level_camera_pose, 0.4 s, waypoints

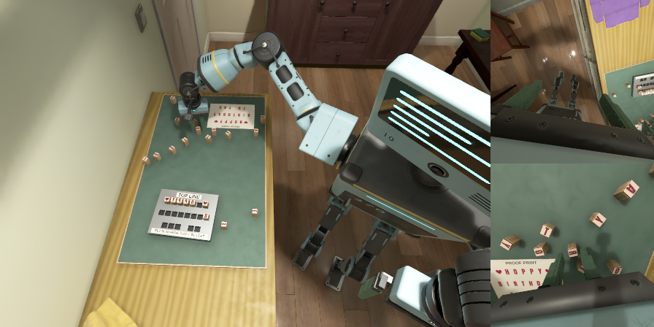R -203 879 760, 0 100 -2, -99 -1 -16, 31. L 251 503 35, 0 100 0, -84 0 54, 110. Base. Camera 949, 0 84 54, 100 0 0
R449720440500600498401499484031 L563626259500600500416500554110 B500500500

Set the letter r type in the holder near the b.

R449720441500600499401499484031
